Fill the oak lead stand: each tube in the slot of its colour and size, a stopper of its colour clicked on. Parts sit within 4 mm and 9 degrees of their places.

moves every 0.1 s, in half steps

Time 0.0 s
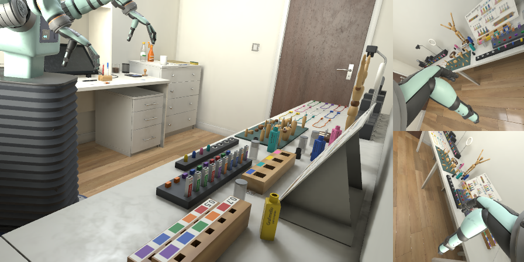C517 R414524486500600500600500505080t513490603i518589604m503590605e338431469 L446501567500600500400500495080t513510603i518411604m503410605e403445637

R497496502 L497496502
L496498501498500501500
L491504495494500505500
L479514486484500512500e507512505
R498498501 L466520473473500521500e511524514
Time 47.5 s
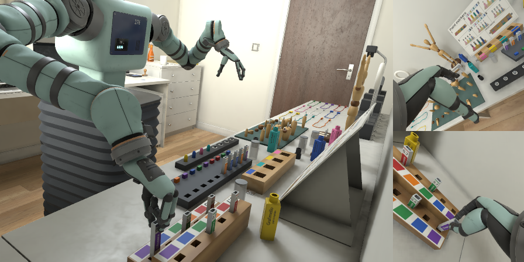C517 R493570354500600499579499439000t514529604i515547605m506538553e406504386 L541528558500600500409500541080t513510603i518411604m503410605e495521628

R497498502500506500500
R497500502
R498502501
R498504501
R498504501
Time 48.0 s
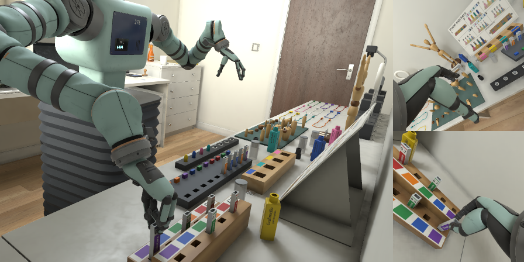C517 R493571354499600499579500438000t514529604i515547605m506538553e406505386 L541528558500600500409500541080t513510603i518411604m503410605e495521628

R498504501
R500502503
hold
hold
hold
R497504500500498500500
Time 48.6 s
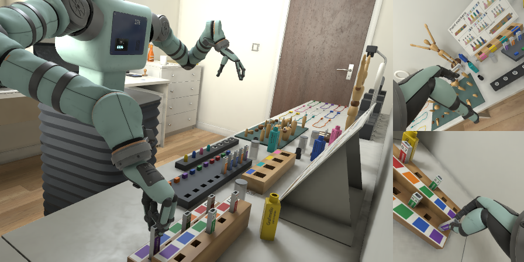C517 R493572354499600499579500438000t514529604i515547605m506538553e407505386 L541528558500600500409500541080t513510603i518411604m503410605e495521628

R497514500500494500500
R498518501500494500500
R498516501500494500500t501508497i501492497
R498510501t500503499i500497499
R498504501t500499500i500501500
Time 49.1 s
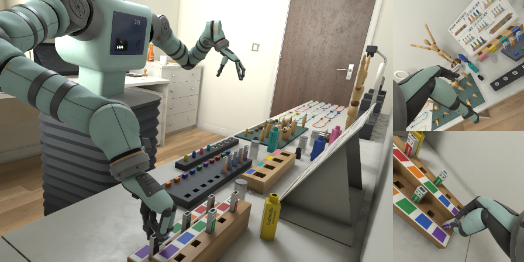C517 R493577354499600499581500442001t514529604i515548605m506538553e407508387 L541528558500600500409500541080t513510603i518411604m503410605e495521628

Rt500499500i500501500
R500494503t500498500i500502500
R498484501t500498500i500502500
R499474506t501496500i500504500
R510474533t500497500i499504500m500499503
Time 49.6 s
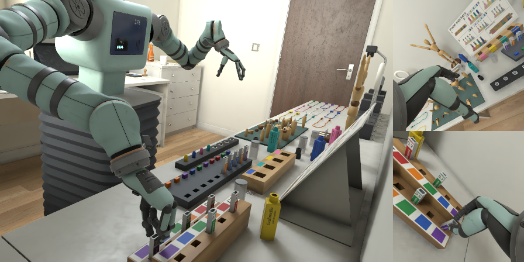C517 R493575355499600499581500442006t514526604i515551605m506538553e407506387 L541528558500600500409500541080t513510603i518411604m503410605e495521628

R523476561t499498500m500499506
R532482582i499502500m500499506
R536486594i499501500m500500505
R537490598t499500500m499500504
R537492598m500500502
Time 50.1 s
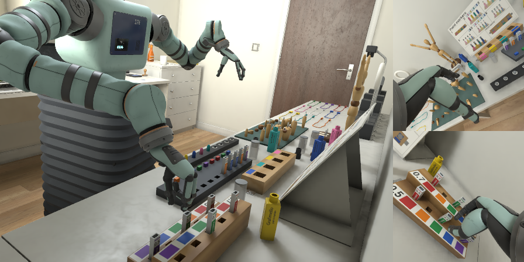C517 R502571376499600499581500442008t513524604i513554605m506536561e411510387 L541528558500600500409500541080t513510603i518411604m503410605e495521628

R537492598503498500500m500500502
R537490598
R537492598
R537492598
R537492598
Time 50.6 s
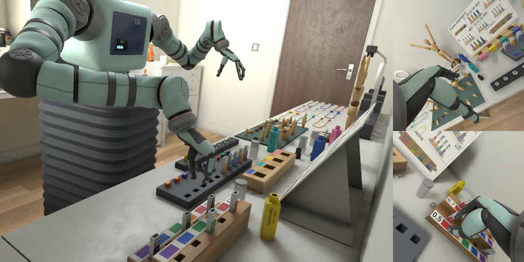C517 R513569403499600500582500442008t513524604i513554605m506536562e423520392 L541528558500600500409500541080t513510603i518411604m503410605e495521628

R536492597500498500500e564530529
R536492597e566526535
R536492597e566528542
R537492598e567528549
R536492597502498499500e567526552
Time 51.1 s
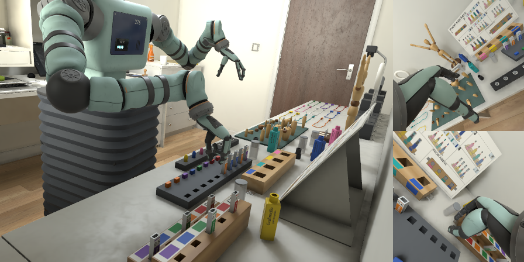C517 R524568430499600500582500443008t513524604i513554605m506536562e442528403 L541528558500600500409500541080t513510603i518411604m503410605e495521628

R536494597e565522556
R535500592e560520560
R527508573e544516552
R517516550e527512537
R506514523
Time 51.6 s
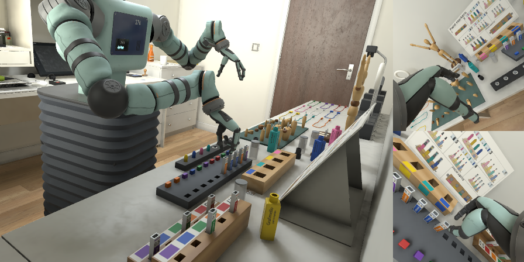C517 R533570452499600500583501444008t513524604i513554605m506536562e455533417 L541528558500600500409500541080t513510603i518411604m503410605e495520628

R499510506
hold
hold
hold
R498506497
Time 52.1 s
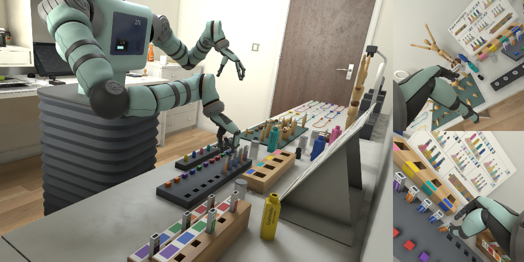C517 R533571452500600500583500444008t513524604i513554605m506536562e456533418 L541528558500600500409500541080t513510603i518411604m503410605e495521628

R498514497500500497500t500502500i500497500
R498518497t500504500i500495500
R498520497t500504500i500494500
R497514500t500504500i501494500
R497506500t500504500i501494500
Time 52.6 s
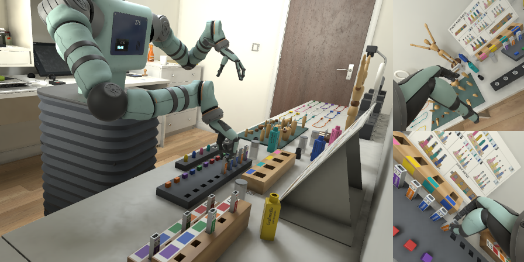C517 R533577452501600500583500444002t513528604i513549606m506536562e454535418 L541528558500600500409500541080t513510603i518411604m503410605e495521628

Rt499500500i500498499
Rt500504499i500495498m500500499
Rt501508497i501491496m500500497
Rt502511496i502490496
Rm500500497
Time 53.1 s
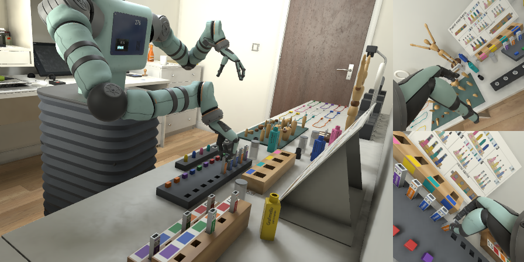C517 R533577452501600500583500444000t513529604i514547605m506536560e454535418 L541528558500600500409500541080t513510603i518411604m503410605e495521628

Rt501511497i502490497m500500497
hold
R499488498t501510497i501489496m500500497
R499478498
R497466500
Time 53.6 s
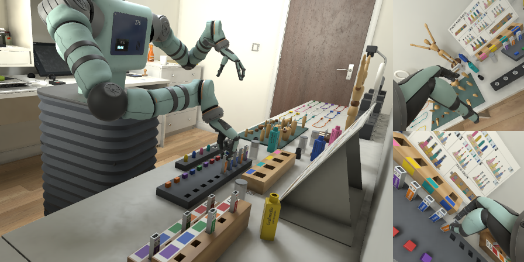C517 R533575452501600500583500444000t513529604i513547605m506536556e455534418 L541528558500600500409500541080t513510603i518411604m503410605e495521628

R495456494m500500498
R487454464e492480471
R478460433e473474450
R473468411i502490496m500501498e458472441
R471474406500502500500e451470442
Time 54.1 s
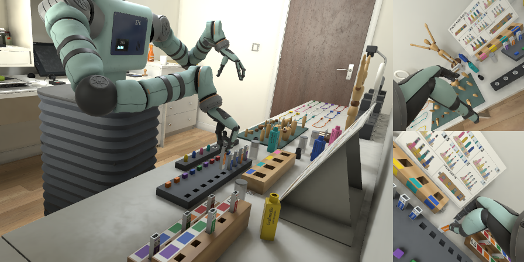C517 R529565439501600500583499444000t513529604i514546605m506537554e449529408 L541528558500600500409500541080t513510603i518411604m503410605e495521628

R470476404
R470476404
R471476403
R473476404497502500500
R471476403
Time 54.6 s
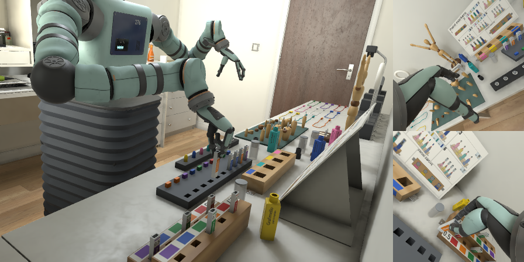C517 R522559413501600499582499443001t513529604i514546605m506538553e434520395 L541528558500600500409500541080t513510603i518411604m503410605e495521628

R470478404
R470482404
R472492407500502500500
R475520417499502498500
R480548436
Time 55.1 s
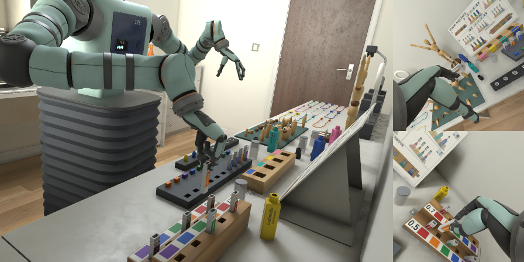C517 R514558388501600499581498442001t513529604i514546605m506538553e421513389 L541528558500600500409500541080t513510603i518411604m503410605e495521628

R488556466
R495552491
R498534501
R498516501
hold
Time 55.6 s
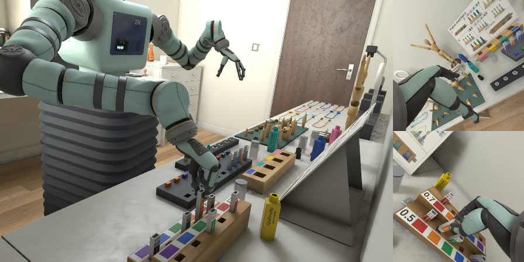C517 R513570383502600499581498442001t513529604i514546605m506538553e419518391 L541528558500600500409500541080t513510603i518411604m503410605e495521628

Rt502511496
hold
hold
R498500501500502500500
R498502501
